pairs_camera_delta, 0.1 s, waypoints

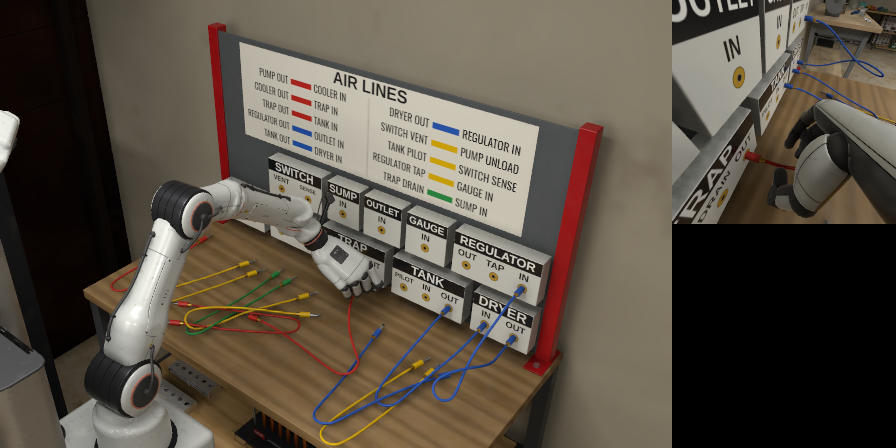R 64 158 1961, 21 54 82, 78 42 -47, 22, tips 24 36 155, 24 97 157, 9 62 106, -14 57 94, -30 56 84. Base. Camera 1251, 0 -85 -53

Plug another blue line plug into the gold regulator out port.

position x=-5 y=+7 z=-31 rotation rx=+7.9 ry=-10.4 rz=+6.3 grip=+1 thumb thumb_x=+1 thumb_y=+0 thumb_z=+0 index index_x=+0 index_y=+0 index_z=+0 middle middle_x=+0 middle_y=+1 middle_z=-1 ring ring_x=+0 ring_y=+0 ring_z=+0 little little_x=+0 little_y=+0 little_z=+0 | base forward=+0 left=+0 turn_left=+0.0
